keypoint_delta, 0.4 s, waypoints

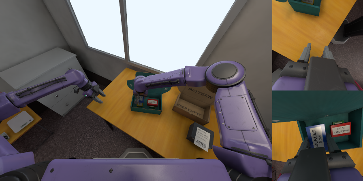R 34 583 396, 4 97 24, 99 0 -15, 57. L -235 525 341, 42 91 -5, -14 1 -99, 45. Base. Head 0 52. Camera 1456, 0 79 62, 100 0 0

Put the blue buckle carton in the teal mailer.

R500546498504499500495499501 L500500500 B500500500
